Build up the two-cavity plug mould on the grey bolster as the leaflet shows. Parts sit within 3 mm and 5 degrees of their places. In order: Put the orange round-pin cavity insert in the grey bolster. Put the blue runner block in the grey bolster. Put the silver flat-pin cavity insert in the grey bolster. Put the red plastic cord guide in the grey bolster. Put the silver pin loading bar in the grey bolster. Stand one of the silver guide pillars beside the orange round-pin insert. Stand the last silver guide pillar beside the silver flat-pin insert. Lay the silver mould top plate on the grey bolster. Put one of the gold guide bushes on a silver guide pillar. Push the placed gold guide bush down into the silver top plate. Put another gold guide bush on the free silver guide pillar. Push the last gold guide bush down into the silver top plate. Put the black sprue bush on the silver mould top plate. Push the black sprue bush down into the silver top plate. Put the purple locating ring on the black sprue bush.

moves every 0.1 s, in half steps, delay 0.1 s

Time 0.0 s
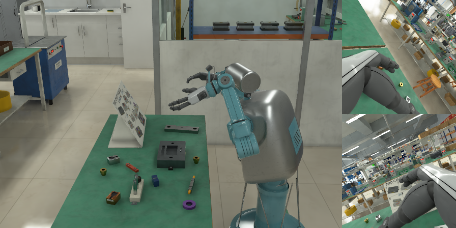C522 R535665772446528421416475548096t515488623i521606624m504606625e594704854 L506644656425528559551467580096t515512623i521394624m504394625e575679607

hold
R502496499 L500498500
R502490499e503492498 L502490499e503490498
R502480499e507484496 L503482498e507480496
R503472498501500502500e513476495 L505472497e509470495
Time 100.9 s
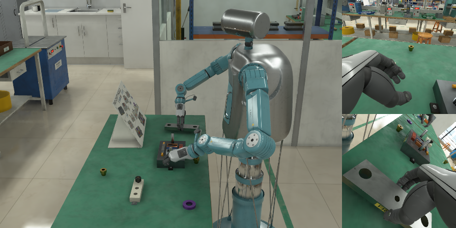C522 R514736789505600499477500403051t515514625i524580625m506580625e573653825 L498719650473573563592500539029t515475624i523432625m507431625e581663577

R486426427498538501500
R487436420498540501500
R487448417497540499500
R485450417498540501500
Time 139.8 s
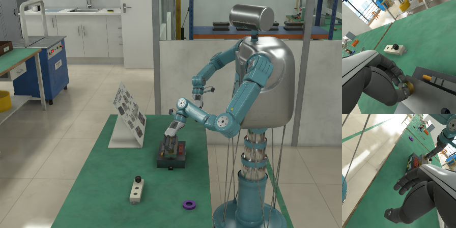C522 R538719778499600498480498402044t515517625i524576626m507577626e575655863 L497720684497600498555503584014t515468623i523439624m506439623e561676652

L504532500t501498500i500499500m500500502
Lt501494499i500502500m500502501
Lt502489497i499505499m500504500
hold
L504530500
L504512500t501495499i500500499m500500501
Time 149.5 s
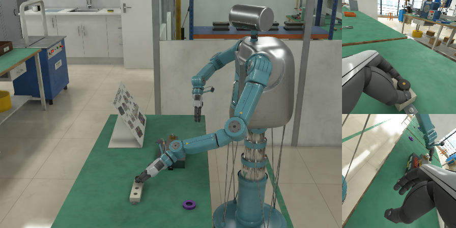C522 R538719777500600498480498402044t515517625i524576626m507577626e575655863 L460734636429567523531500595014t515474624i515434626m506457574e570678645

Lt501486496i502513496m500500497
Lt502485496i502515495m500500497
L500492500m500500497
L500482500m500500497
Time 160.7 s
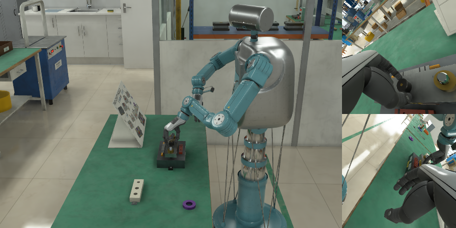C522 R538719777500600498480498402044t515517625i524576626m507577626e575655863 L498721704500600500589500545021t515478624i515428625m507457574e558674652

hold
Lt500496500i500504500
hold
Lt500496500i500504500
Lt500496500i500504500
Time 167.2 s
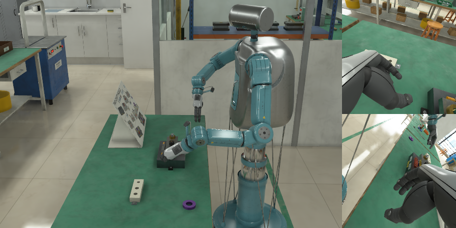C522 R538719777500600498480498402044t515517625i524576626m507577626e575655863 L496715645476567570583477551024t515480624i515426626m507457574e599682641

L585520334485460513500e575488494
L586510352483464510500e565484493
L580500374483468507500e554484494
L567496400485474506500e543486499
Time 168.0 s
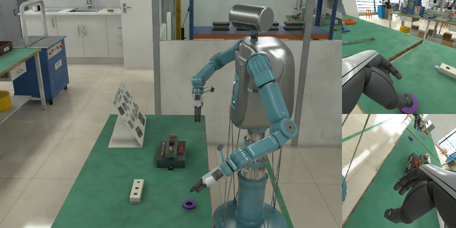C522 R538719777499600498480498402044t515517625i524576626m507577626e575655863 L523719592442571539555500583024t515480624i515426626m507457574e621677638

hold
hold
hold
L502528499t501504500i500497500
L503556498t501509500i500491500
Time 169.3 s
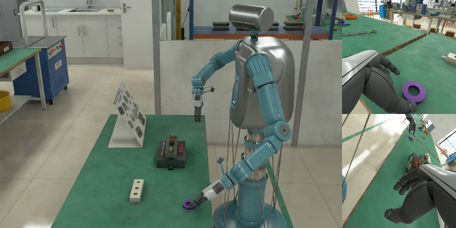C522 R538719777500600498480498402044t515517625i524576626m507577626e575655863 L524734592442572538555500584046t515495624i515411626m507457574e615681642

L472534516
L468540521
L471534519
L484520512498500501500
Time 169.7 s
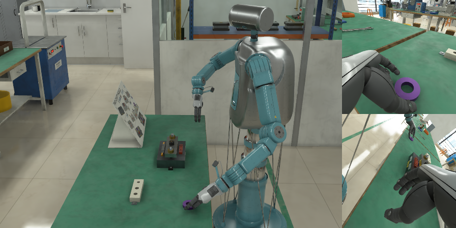C522 R537719777500600498480498402044t515517625i524576626m507577626e575655863 L518740595442572538555500584046t515495624i515411626m507457574e611683643

hold
L500502500
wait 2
Lt499493500i500505500
Lt499487500i500510500
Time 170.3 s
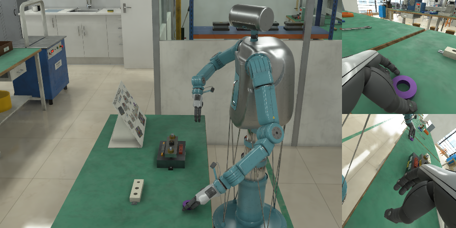C522 R538719777500600498480498402044t515517625i524576626m507577626e575655863 L517742596442572538555500583046t516495624i515411626m507457574e608684644

Lt499487500i500511500
Lt499500500i500502500
Lt499496500i500504500
Lt500490499i501510499m500500497
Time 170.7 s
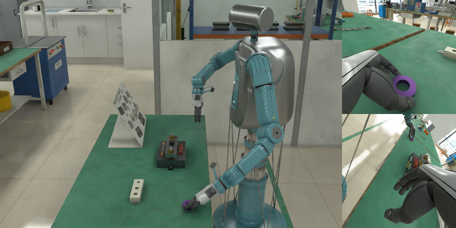C522 R538719777500600498480498402044t515517625i524576626m507577626e575655863 L517742596442572538555500583035t516488624i515419626m507457574e608684644

Lt500485498i501514498
Lm500500497
L500496500t499483498i501516498m500500497
L502484499m500500497
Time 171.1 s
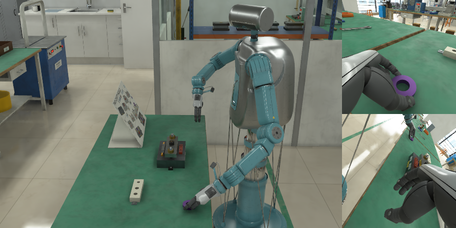C522 R538719777500600498480498402044t515517625i524576626m507577626e575655863 L517742596442572538555500583032t517486624i516421625m507456570e608684644

L497468515m500500497
L491452549t501483498m500500497
L485448582
L482450598t502484498m500500497
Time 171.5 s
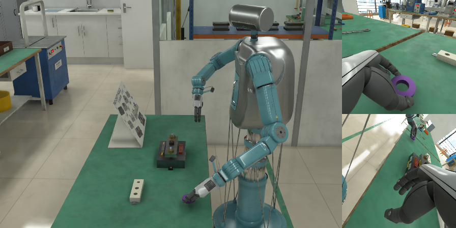C522 R538719777500600498480498402044t515517625i524576626m507577626e575655863 L516735603442573538555501583032t515485624i515420625m507456566e613684645

L481454603
L482458605
L482460605t502484497m500499498e504524571
L482462605e508514551
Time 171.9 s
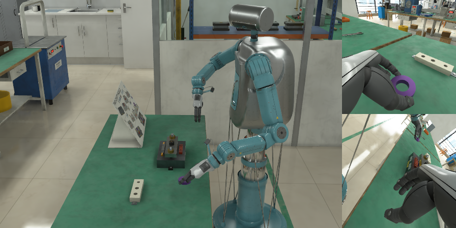C522 R537719777500600498480498402044t515517625i524576626m507577626e575655863 L512726624442572537555501584032t515485625i515420626m507456564e618690659

L481464608e513506532
L481468608502500499500e512502521
L481470608e506502519
L481470608e498504517
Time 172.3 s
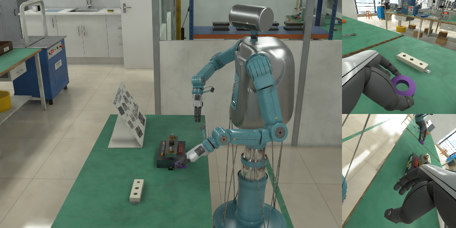C522 R537719777500600498480498402044t515517625i524576626m507577626e575655863 L508719647442573537554500584032t515485624i515420626m507455563e620692668

L482472609e493506516
L480474610e486506512
L480476610e477506508
L480478610e471508505
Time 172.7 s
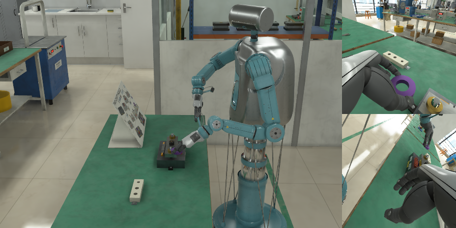C522 R538719777500600498480498402044t515517625i524576626m507577626e575655863 L505714667442573537554500584032t515485624i515420626m507455563e618693672

L480482610e462508506
L480488610e455508505
L482500602t503484498e454508503
L485520587e457506501
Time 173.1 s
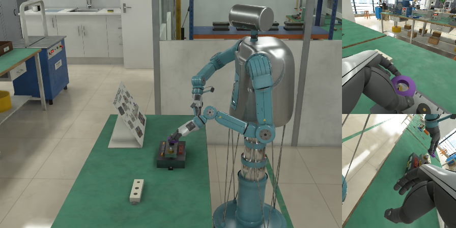C522 R537719777500600498480498402044t515517625i524576626m507577626e575655863 L500710693442572537554500584032t515485624i515420626m507455563e611694674

L491528561e470502496
L495528528e484498488
L501518506e494498485
L502508499
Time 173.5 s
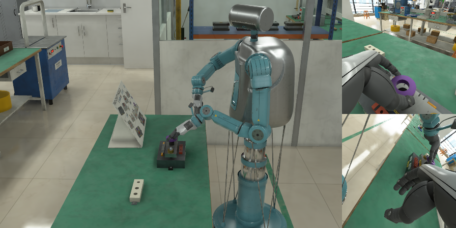C522 R537719777499600498480498402044t515517625i524576626m507577626e575655863 L499715704442573537554500584032t517485624i515420626m507455563e604695673

hold
hold
L499500503498498501500e497500499
L499500503497496502500e492500498
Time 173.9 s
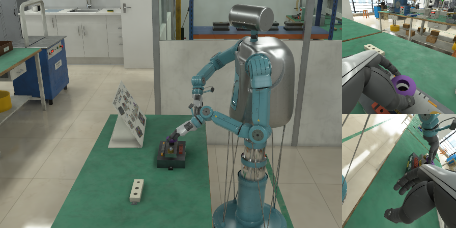C522 R538719777500600498480498402044t515517625i524576626m507577626e575655863 L499716704442572538555500584032t517485624i515420626m507455563e604695672

L499504503e491500492
L501508502e493498488
L502512499e497498490
L502512499498500501500e500498496
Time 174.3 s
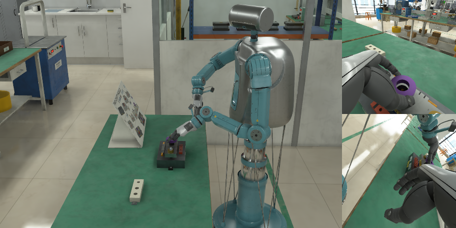C522 R537719777500600498480498402044t515517625i524576626m507577626e575655863 L499717704441572536553502585032t517485624i515420626m507455563e602695671

L500512500t500484498
L500512500
L500516500
L500516500
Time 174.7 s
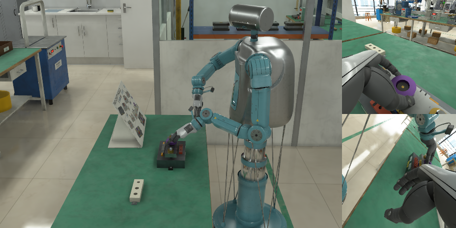C522 R537719777500600498480498402044t515517625i524576626m507577626e575655863 L499720704441572535553503585033t517486624i515421626m507455563e603695670

L500512500
L502508499
hold
hold
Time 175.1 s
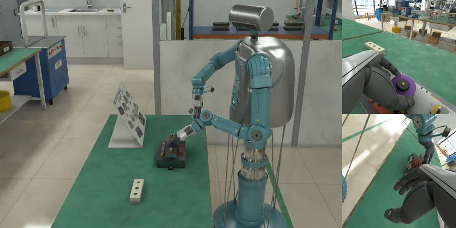C522 R538719777500600498480498402044t515517625i524576626m507577626e575655863 L499722704441572535553503585033t516485624i515421626m507455563e603695671

L499500498
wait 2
L500502500t500491499i500508499
L500504500t500499500i500499500
Lt500501500
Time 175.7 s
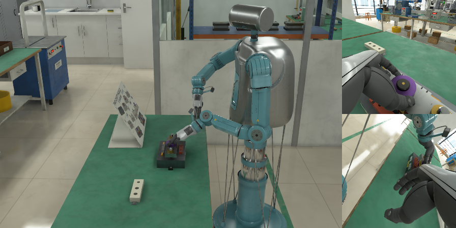C522 R538719777500600498480498402044t515517625i524576626m507577626e575655863 L499722704441572535553502585033t517486624i515420625m507455563e603695671

L500502500t499502500i500499500
L500498500t499502500i500498500
L502494499t498503500i500497500
L505482497t498509500i500492500m500501504
L507466496t498507500i500494500m500502507
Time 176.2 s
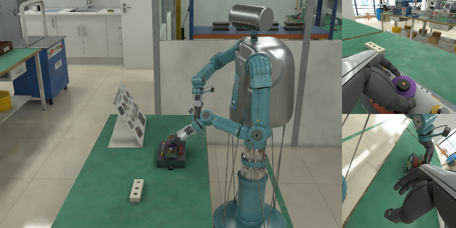C522 R538719777500600498480498402044t515517625i524576626m507577626e575655863 L499722704441572535553502585039t517489625i515416626m507455563e603695671

L505438493m500501509e494498490
L504416491e482498489
L499400489m499499504e472500495
L496400489m499499503e463500503
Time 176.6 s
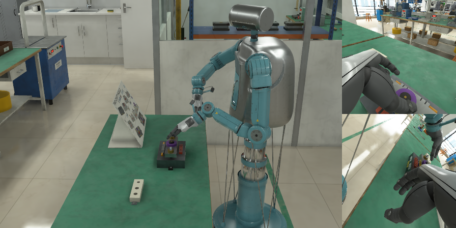C522 R538719777500600498480498402044t515517625i524576626m507577626e575655863 L500708702441572535553503585047t515496625i515411626m507457572e602694669

L492420491m500500502e461500504
L491448492
L493474495
hold
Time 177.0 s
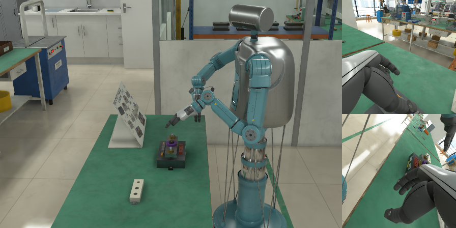C522 R538719777500600498480498402044t515517625i524576626m507577626e575655863 L499693700441572535553503585047t515496625i515411626m506457574e595695669

hold
hold
hold
hold
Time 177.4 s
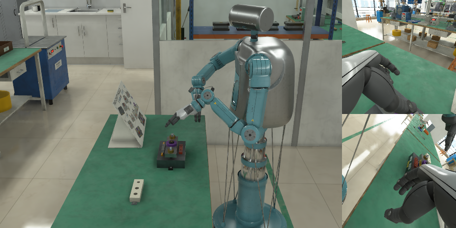C522 R538719777500600498480498402044t515517625i524576626m507577626e575655863 L498692700441572535553503585047t515496625i515411626m506457574e594694670

hold
hold
hold
hold
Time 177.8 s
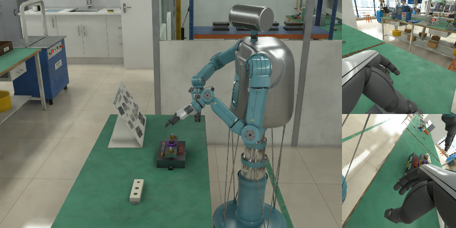C522 R538719777500600498480498402044t515517625i524576626m507577626e575655863 L498692700441572535553503585047t515496625i515411626m506457574e594694670

done
